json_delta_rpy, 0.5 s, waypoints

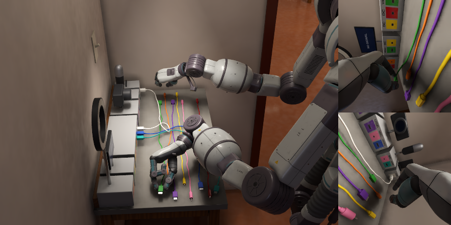R 739 -375 78, 29 -59 -75, 95 25 17, 7, tips 21 39 153, 24 77 155, 9 54 93. L 607 271 42, -7 83 -56, -98 -15 -10, 3, tips 18 -42 154, 24 -76 155, 9 -56 78. Base. Camera 327 1274 1084, 19 -80 -57, -98 -21 -4

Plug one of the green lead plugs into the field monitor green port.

{"right": {"position": {"x": -0.4, "y": 0.4, "z": -0.7}, "rotation": {"roll": 0.0, "pitch": 0.0, "yaw": -0.5}, "thumb": {"thumb_x": 0.1, "thumb_y": -0.5, "thumb_z": 0.0}, "index": {"index_x": 0.0, "index_y": -0.3, "index_z": 0.0}, "middle": {"middle_x": 0.0, "middle_y": 0.2, "middle_z": -0.3}}, "left": {"position": {"x": 7.3, "y": -11.5, "z": 23.9}, "rotation": {"roll": -11.2, "pitch": 7.9, "yaw": -16.7}, "grip": 0.00, "thumb": {"thumb_x": 3.2, "thumb_y": -14.1, "thumb_z": -4.1}, "index": {"index_x": 2.4, "index_y": 13.8, "index_z": -3.9}, "middle": {"middle_x": 0.0, "middle_y": 0.7, "middle_z": 0.2}}}
